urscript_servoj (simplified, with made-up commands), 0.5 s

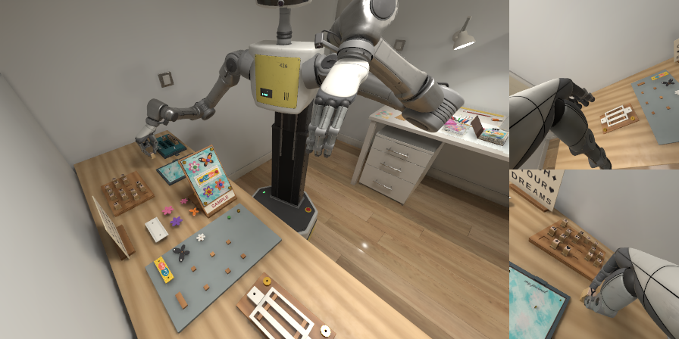R joints 1 42 4 117 26 -82 32, 532 -510 109, 0 0 -100, 95 -31 0, 4, tips 16 36 134, 17 64 136, 7 48 68, -11 47 60. L joints 55 71 -15 122 73 -103 50, 593 356 474, 0 0 -100, -100 0 0, 104, tips 9 10 133, 25 -112 135, 7 -113 135, -11 -113 131. Torso joints 796. Base. Camera 1015 451 712, -65 -43 -63, -52 85 -4
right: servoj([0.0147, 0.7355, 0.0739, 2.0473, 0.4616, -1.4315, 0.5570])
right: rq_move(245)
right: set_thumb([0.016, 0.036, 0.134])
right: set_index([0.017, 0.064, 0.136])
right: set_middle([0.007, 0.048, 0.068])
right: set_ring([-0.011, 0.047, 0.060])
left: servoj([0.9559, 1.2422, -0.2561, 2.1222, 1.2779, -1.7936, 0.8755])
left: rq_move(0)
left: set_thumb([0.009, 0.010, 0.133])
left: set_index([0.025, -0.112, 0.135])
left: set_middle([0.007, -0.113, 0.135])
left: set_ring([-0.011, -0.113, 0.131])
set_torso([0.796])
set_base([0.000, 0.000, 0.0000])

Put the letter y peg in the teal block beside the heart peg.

right: servoj([-0.2633, 0.7933, 0.3270, 2.1225, 0.6428, -1.3356, 0.4218])
right: rq_move(255)
right: set_thumb([0.017, 0.047, 0.131])
right: set_index([0.019, 0.053, 0.132])
left: servoj([0.9569, 1.2413, -0.2582, 2.1211, 1.2759, -1.7936, 0.8747])
